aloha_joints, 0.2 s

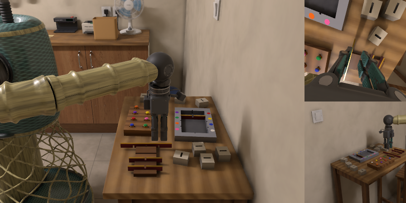R joints 104 41 82 99 100 89 -141, 763 -146 78, 0 0 -100, 33 -95 0, 28. Torso joints 505. Camera 1008 -863 571, -31 84 -45, 94 35 0
[1.807, 0.711, 1.438, 1.736, 1.747, 1.560, -2.462, 0.25, 0.505]

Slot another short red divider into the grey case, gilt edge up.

[1.805, 0.800, 1.436, 1.776, 1.738, 1.575, -2.524, 0.25, 0.505]
